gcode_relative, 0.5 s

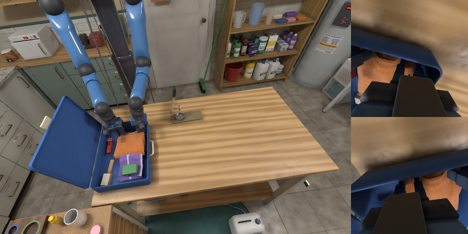R 533 -14 25, 4 12 -99, 0 99 12, 26. L 534 115 27, 5 -11 -99, -5 99 -11, 26. Base. Camera 1174 319 837, -66 2 -75, 13 99 -8

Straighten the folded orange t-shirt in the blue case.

T1 G91 G1 X-0.3 Y-0.1 Z-2.8
T2 G91 G1 X0.3 Y0.6 Z-2.5
